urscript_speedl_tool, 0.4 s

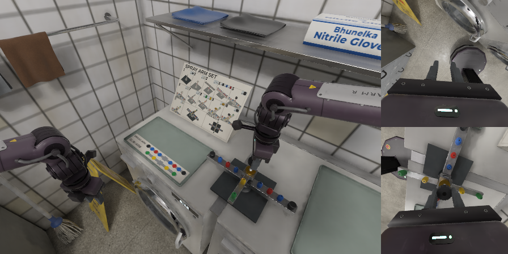R 221 497 353, 0 100 0, 28 0 96, 34. L -332 598 266, 1 100 -1, 99 -1 -16, 30. Base. Camera 676, 0 69 73, 100 0 0

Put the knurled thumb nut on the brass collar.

speedl(in_tool([0.002, 0.000, 0.011, 0.00, 0.00, 0.00]), a=5) # right
rq_move(254) # right
speedl(in_tool([0.000, 0.000, 0.000, 0.00, 0.00, 0.00]), a=5) # left
rq_move(186) # left
set_base([0.000, 0.000, 0.000])
